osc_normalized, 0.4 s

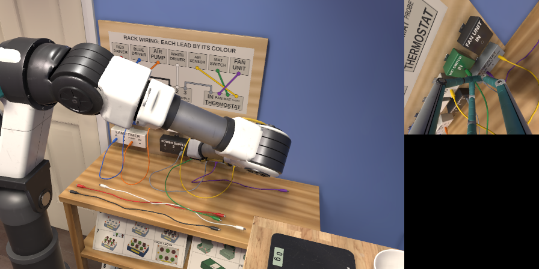R 615 -392 950, 80 -4 -61, -60 3 -80, 0, tips 0 0 198, 3 5 201, -5 4 201. Base. Camera -521 -507 1629, 86 12 -50, 17 -99 4

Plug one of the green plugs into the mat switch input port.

[0.012, -0.004, 0.004, -0.001, 0.008, 0.004, 0.29, 0.000, 0.000, 0.000, 0.000, 0.000, 0.000, 0.000, 0.000, 0.000, 0.000, 0.000, 0.000]
